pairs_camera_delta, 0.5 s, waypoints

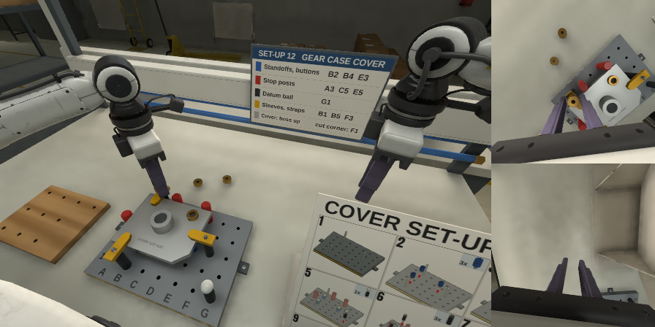R 241 53 433, 0 74 67, -51 58 -64, 27. L -208 55 521, 0 74 67, 59 54 -60, 35. Base. Camera 499, 0 -74 -67

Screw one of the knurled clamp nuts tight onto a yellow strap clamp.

R: position x=+0 y=+0 z=+0 | L: position x=+0 y=+0 z=+0 rotation rx=+0.2 ry=-50.6 rz=-45.6 | base forward=+0 left=+0 turn_left=+0.0
